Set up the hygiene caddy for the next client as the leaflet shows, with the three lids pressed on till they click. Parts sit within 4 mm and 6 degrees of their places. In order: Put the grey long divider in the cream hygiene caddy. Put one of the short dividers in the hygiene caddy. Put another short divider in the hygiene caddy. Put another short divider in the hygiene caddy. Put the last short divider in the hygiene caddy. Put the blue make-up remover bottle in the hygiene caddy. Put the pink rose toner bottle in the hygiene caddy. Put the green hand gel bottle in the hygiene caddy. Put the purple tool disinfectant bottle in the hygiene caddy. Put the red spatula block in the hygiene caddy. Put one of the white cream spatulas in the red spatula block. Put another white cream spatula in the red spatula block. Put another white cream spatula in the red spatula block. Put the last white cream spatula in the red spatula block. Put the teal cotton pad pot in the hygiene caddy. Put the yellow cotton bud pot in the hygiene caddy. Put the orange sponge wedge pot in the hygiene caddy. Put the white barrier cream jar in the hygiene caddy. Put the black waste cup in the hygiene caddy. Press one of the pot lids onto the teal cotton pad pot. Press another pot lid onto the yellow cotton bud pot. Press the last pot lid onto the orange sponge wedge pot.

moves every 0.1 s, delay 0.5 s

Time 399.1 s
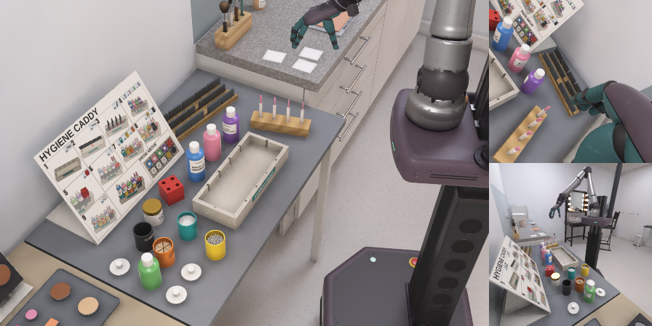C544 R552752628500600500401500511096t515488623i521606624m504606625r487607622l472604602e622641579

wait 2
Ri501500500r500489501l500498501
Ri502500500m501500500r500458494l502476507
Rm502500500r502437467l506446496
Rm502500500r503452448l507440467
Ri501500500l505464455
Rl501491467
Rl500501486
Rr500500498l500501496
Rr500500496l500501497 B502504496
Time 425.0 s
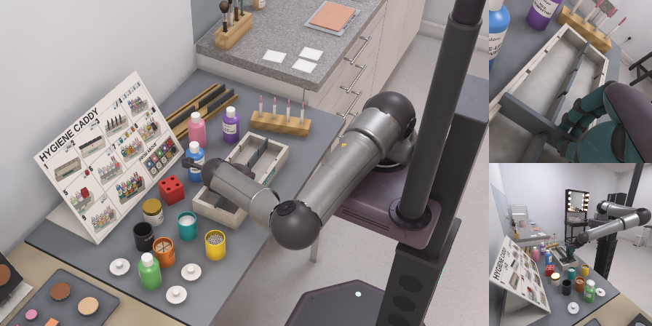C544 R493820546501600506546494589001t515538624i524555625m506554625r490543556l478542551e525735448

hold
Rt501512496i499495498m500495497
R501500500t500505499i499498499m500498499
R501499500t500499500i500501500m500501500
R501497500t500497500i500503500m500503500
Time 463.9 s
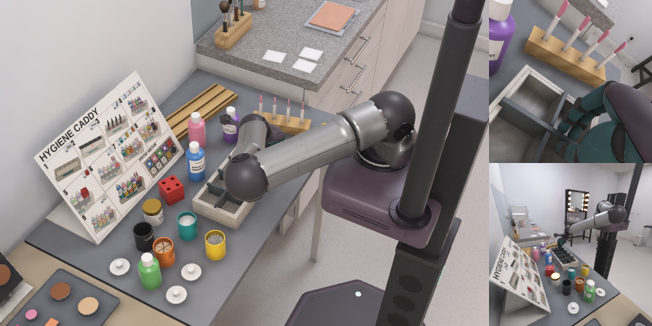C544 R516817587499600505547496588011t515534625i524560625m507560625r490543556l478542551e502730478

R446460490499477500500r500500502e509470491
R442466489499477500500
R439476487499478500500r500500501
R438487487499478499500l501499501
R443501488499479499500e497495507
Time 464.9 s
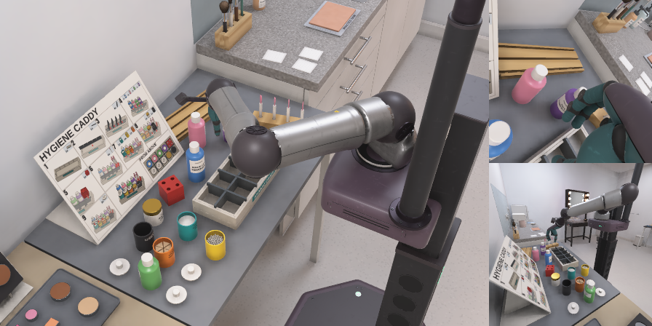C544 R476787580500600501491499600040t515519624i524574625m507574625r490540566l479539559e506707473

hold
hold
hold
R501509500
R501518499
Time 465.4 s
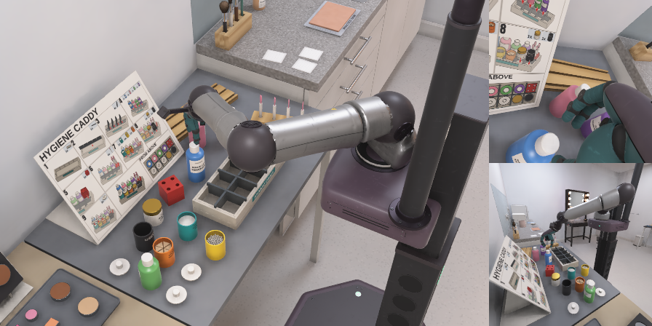C544 R465793578500600500474500597040t515519624i524574625m507574625r490540566l479539559e505707476

R501524499
R501522500
R501518500
R501514500
R501509500
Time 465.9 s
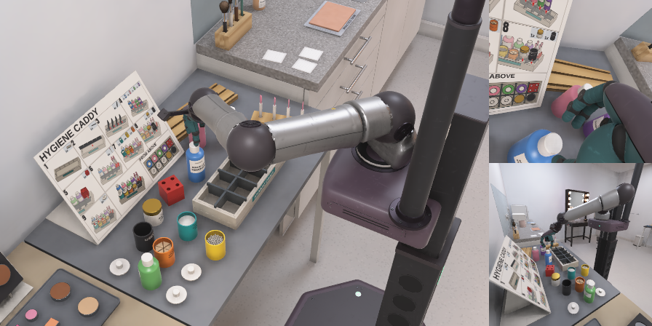C544 R465795578500600500473500596040t515519624i524574625m507574625r490540566l479539559e504708476

hold
hold
Rt500505500i500495500m500495500
hold
Ri500495500m500495500
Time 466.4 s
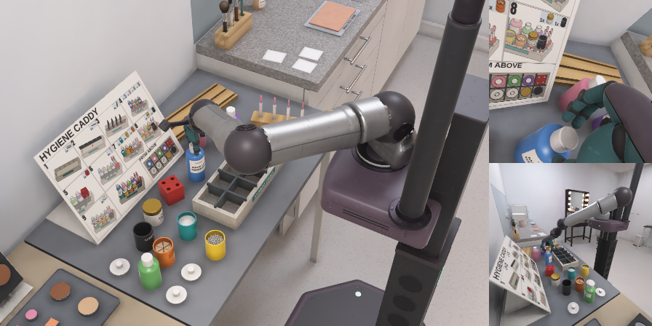C544 R464804577500600500474500596040t515519624i524574625m507574625r490540566l479539559e503712478

Rt500503500i500495500m500495500
Rt500503500i500495500m500495500
Rt500504500i500495500m500495500
Rt500504500i500495500m500495500
Rt500499500i500499500m500499500
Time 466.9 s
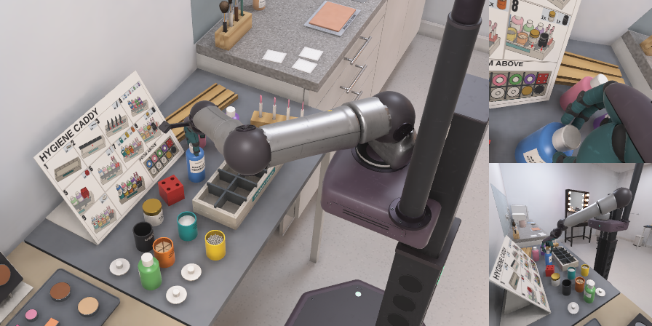C544 R464804577500600500474500596030t515524624i524570625m507569625r490540566l479539559e503712478

Rt501505499i500498499m500498499r500500499
Rt501511497i499496498m499496498r500500497l500500498
R502498500t501515496i499494498m499494497
R502490500500499500500r500500497l501500497e502498496
R503479498i499493499m500493498r500500497
R505464491500497500500r500500497l501501498
R509453482499495500500i499493498r500500497l500500498
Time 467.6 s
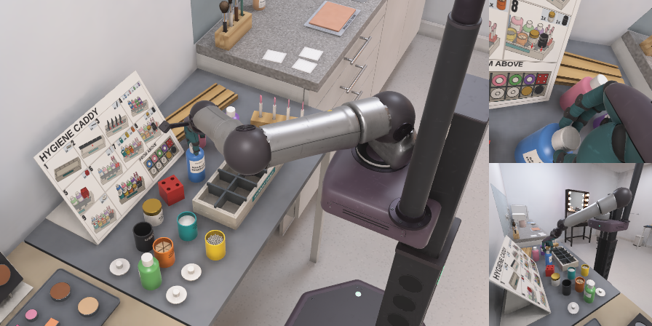C544 R464804577500600500474500596022t515527624i524564625m507564625r490540566l479539559e503712478

R514447470500493500500m500493497r500500497l500500498e527459473
R517450460500491500500e535459466
R520462451500489500500r500501498l500501498e541463462
R522475446500487500500e544464465
R523493448500488500500e540472471
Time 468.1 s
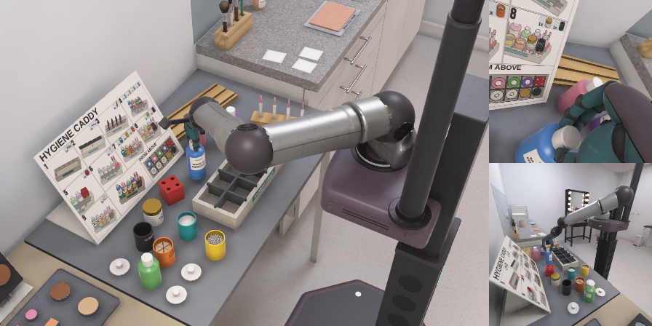C544 R465797576500600500471500596021t515528624i524564626m506564626r490540561l479540555e506706474

R522507455500489500500r499501499l500501499e532480479
R517516469499492499500
R511518482499495499500
R506513493r500501499
R503507498500499500500
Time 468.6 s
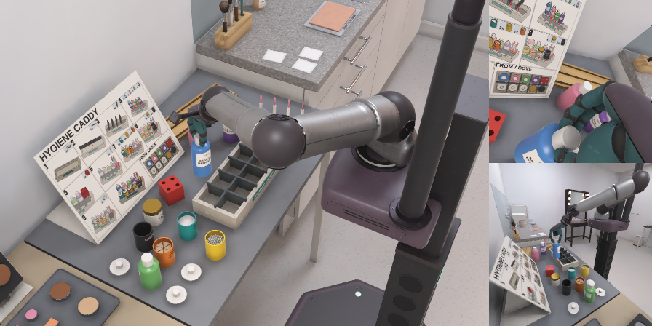C544 R472780557499600500458499591021t515528624i524563625m506563625r490541558l479540552e522689460

hold
hold
hold
hold
R501501501500500501500
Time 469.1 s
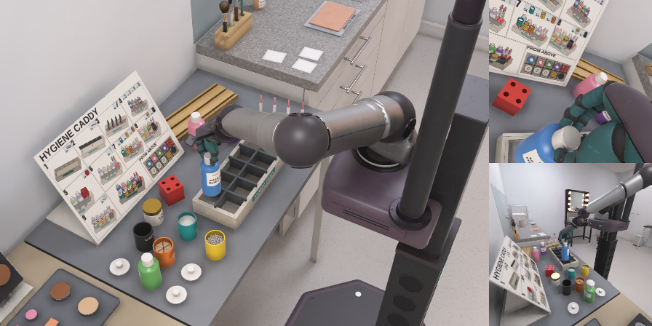C544 R477786546500600500450500586021t515528624i524563625m506563625r490542557l478541551e526686458

R500503501
R501505501
R501505501
R501505501
R501506501
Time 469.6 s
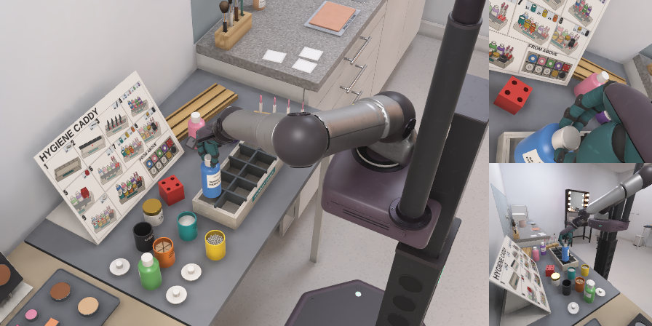C544 R477786546500600500449500586021t515528624i524563625m506563625r490542556l478541551e526686458

R501506500
R502506500
R502505500
R502506501
R501506501
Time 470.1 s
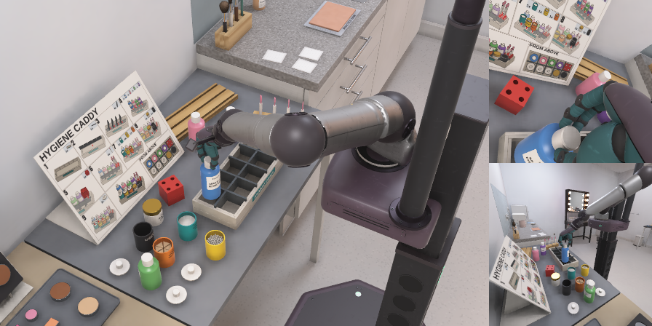C544 R477789547499600500449500586021t515528624i524563625m506563625r490542556l478541551e524687459

R501506501
R502506500
R502506500
R502506500
R501505501
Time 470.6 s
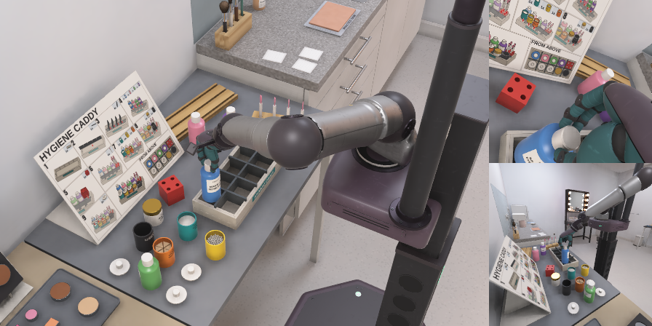C544 R477792547499600500449500586021t515528624i524563625m506563625r490542556l478541551e523689459

R502505501
R502506501
R502506500
R501506500
R501506500
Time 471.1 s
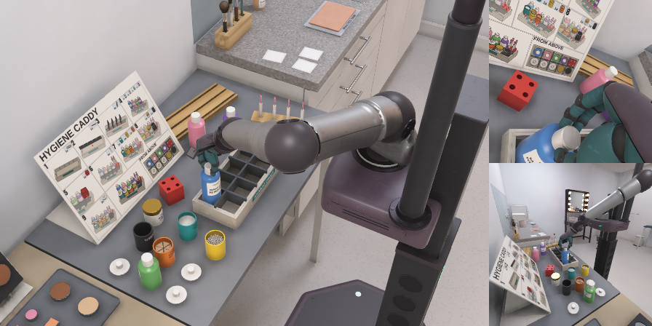C544 R477795546500600500449500586021t515528624i524563625m506563625r490542556l478541551e522692459

R501505501
R502503501
hold
hold
hold
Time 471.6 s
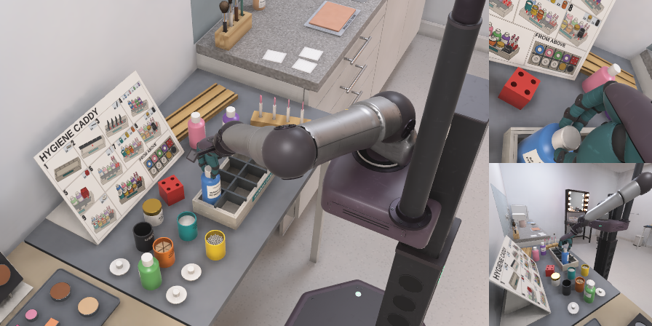C544 R477798546499600500449500586021t515528624i524563625m506563625r490542556l478541551e521695458

Rt500507499i500497499m500497499
Rt500501500i500500501m500499500
R501500500t500498500i500502500m500502500
R501497500t500500499i500501500m500501500
R501489500t500498500i500502500m500503500
R501479502t500496500i500504500m500504500
R500469509t500492500i500509500m500509500r500498503l500499502e506474508
R498464519t500495500r500498506l500498505
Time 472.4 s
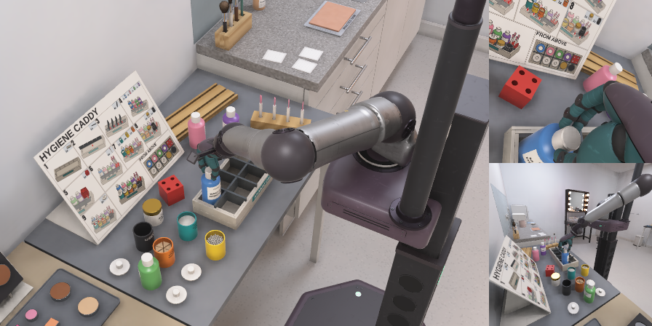C544 R477799547499600500449500586023t515526624i524564626m506564625r490542556l478541551e521696458

R494465536t500498500l500499504
R491470550
R488478561r500500502l501500502e471495542
R487485566r500500502e468502547
R487492568r500500502l500500502e466508551
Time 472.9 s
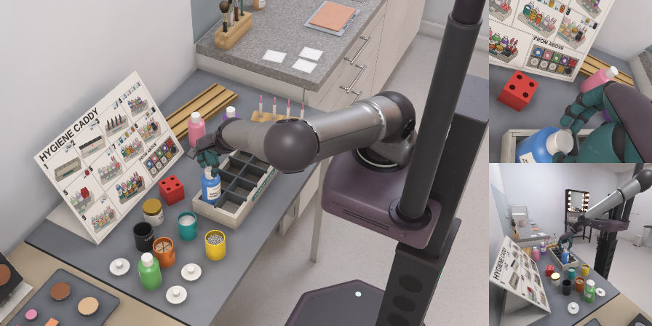C544 R477793547499600500449500586033t515521624i524569625m506570625r490541557l478541552e522690459

R488497568r500500502l500500502e468511553
R488502568r500500502e469516557
R488507568e472520557
R489513567l501499501e475524558
R489519564e478528558
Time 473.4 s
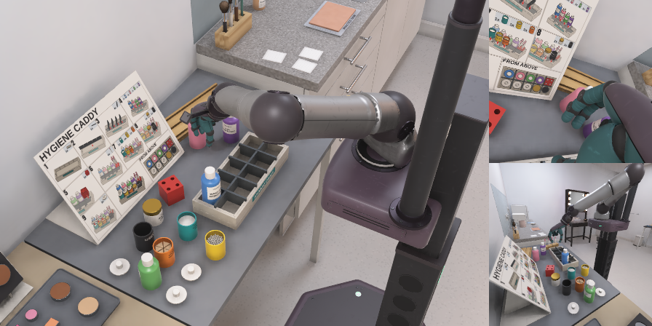C544 R472782567500600500449500586040t515519624i524574626m506574625r490540563l479540557e514685473

R491525556
R493529545500500500500
R496528529
R498524516
R500515506
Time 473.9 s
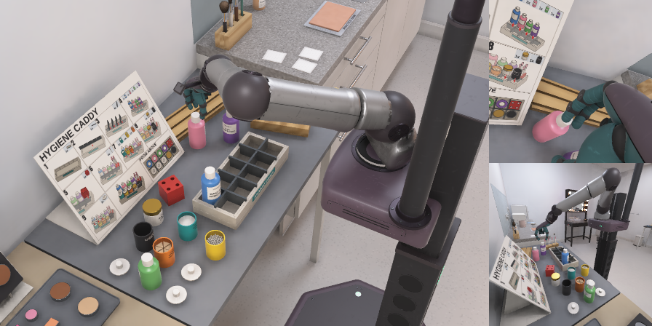C544 R466784598500600500449500586040t515519624i524574626m506574625r490540566l479539560e500694502

R501507502
hold
hold
hold
R501509500
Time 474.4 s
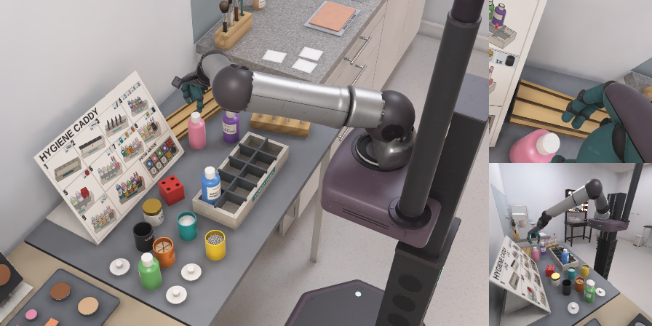C544 R464795613500600499449501586040t515519624i524574626m506574625r490540566l479539560e496703515

R501517500e497514503
R501523500e496519505
R501522501
R501519500
R501514500
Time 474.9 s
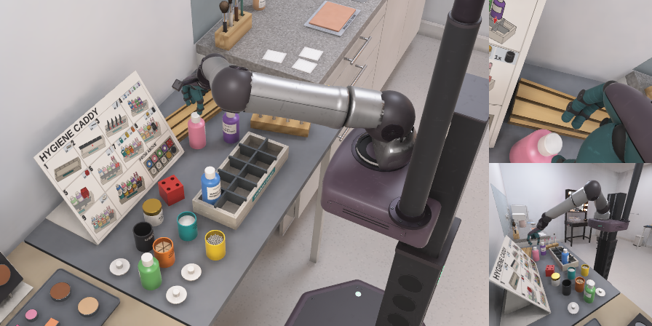C544 R463797613500600500449500586040t515519624i524574626m506574625r490540566l479539560e496703515

R501509500
hold
hold
Rt500505500i500495500m500495500
R502499500
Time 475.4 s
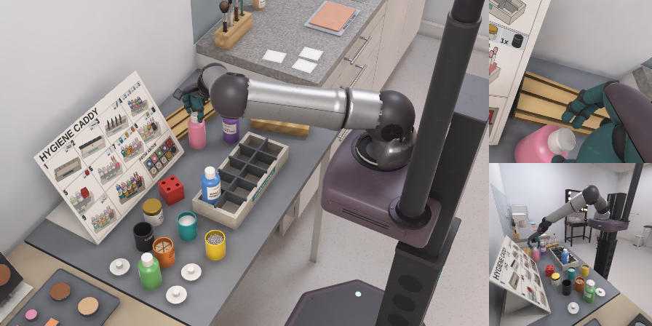C544 R463806613500600500449500586040t515519624i524574626m506574625r490540566l479539560e495709517

Ri500494500m500495500
Rt500503500i500494500m500495500
Rt500503500i500494500m500495500
Rt500503500i500494500m500495500
Rt500504500i500499500m500495500
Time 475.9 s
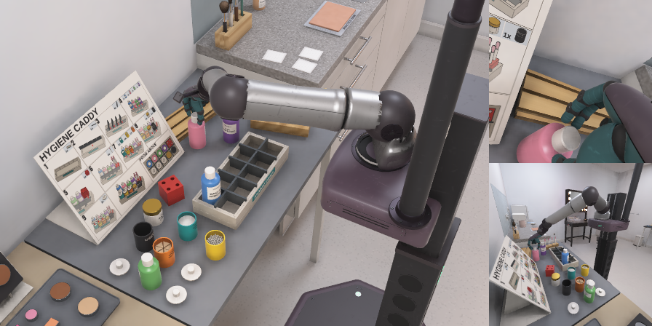C544 R463807614500600500449500586032t515523624i524570626m506571625r490540566l479539560e495710517

Rt500499500m500495500
Rt500504499i499496499m500498499l500500499
Rt501510498i499493498m500497498r500500497l500500498
R501498500t501508499i499496499m500499499l501500497
R502491499t501508499i499496499m500498499r500500497
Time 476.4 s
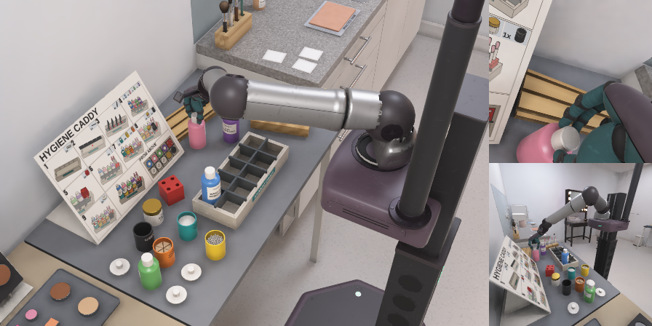C544 R463807614500600500449500586023t515526624i524564626m506564626r490540566l479539560e495710517

R502480497t501509498i499495498m500496498r500500497l501500497
R506468489t501510497i499493498r500500497
R509460477t501512497m499495498r500500497l500500498e507471473
R514457463t501513497i499492498m499495498r500500497l500500498
R517459453t501514497m500494498l500501498
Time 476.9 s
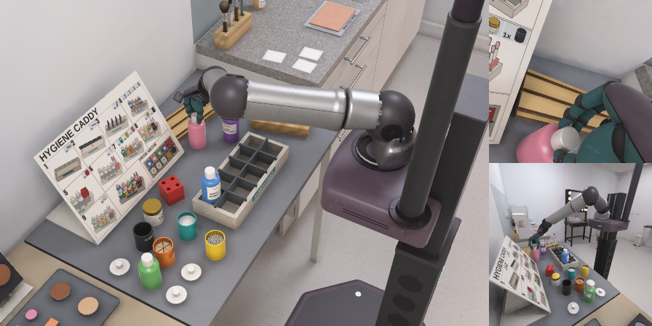C544 R463806613500600500449500586022t515526625i524563626m507564625r490540563l479539557e495709517

R520464446m500494498r500501498l500501498
R523469442e525466447
R525474440t501513496r500501499l500501499e529468446
R526480439e532472447
R527488439r499501499l500501499e534475449
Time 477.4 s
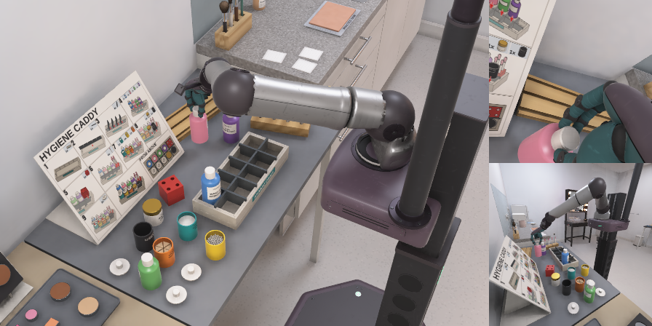C544 R467791603500600500449500586021t515527624i524563626m506563625r490540559l479539553e498697505

R528498440e533483452
R526508447e527495458
R523517457r500502499l500501499e519506464
R517521471e509514474
R511521484e501519483
